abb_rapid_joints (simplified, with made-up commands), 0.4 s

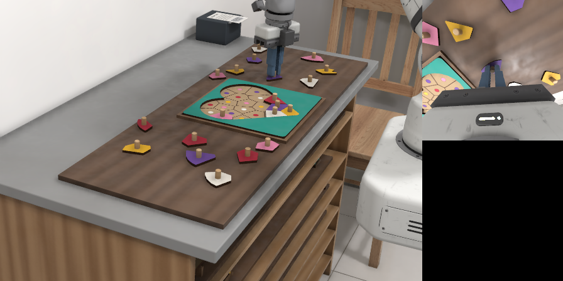R joints 43 48 89 0 43 -14, 502 -410 33, 0 0 -100, -48 -87 0, 9. Torso joints 442. Camera 41 1165 617, 33 -84 -44, -92 -39 4
MoveAbsJ [42.9,48.0,89.1,0.0,42.6,-13.9], v10, fine, tool0;
g_MoveTo 9.2;
Set_torso [442.0];

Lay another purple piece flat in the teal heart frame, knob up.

MoveAbsJ [42.7,46.3,89.2,0.0,44.1,-13.7], v40, fine, tool0;
g_MoveTo 7.5;
